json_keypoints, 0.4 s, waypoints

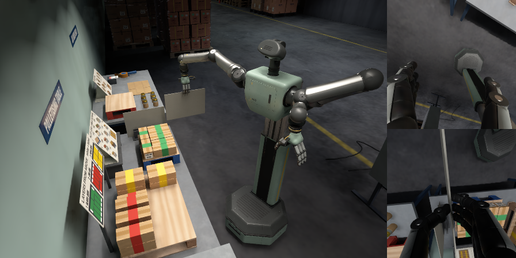R 130 -817 434, 3 6 -100, 35 94 7, 0, tips 0 -9 144, 23 6 146, 0 6 146, -23 6 146. L 327 355 552, 0 0 -100, 0 -100 0, 126, tips 0 76 145, 23 -74 147, 0 -74 147, -23 -74 147. Base. Camera 1294 844 1364, -50 -67 -55, -79 61 -3
{"right": {"points": [126.7, -824.5, 553.6, 126.3, -826.2, 433.2, 133.2, -807.5, 434.5], "thumb": [0.0, -8.9, 143.8], "index": [23.0, 5.6, 145.7], "middle": [0.0, 5.7, 146.2], "ring": [-23.0, 6.1, 145.9]}, "left": {"points": [327.1, 355.7, 671.7, 327.4, 282.3, 551.9, 327.4, 428.4, 551.5], "thumb": [0.0, 75.7, 144.9], "index": [23.0, -74.1, 146.5], "middle": [0.0, -74.1, 146.5], "ring": [-23.0, -74.1, 146.5]}, "base": [0.0, 0.0, 0.000]}

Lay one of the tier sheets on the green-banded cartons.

{"right": {"points": [132.6, -827.9, 550.9, 131.5, -829.2, 430.5, 138.4, -810.5, 431.9], "thumb": [0.0, 13.7, 130.6], "index": [23.0, -6.1, 140.1], "middle": [0.0, -7.2, 140.2], "ring": [-23.0, -5.1, 140.8]}, "left": {"points": [333.3, 352.3, 671.1, 333.1, 279.2, 551.1, 333.1, 425.3, 551.1]}, "base": [1.3, -0.7, 0.000]}
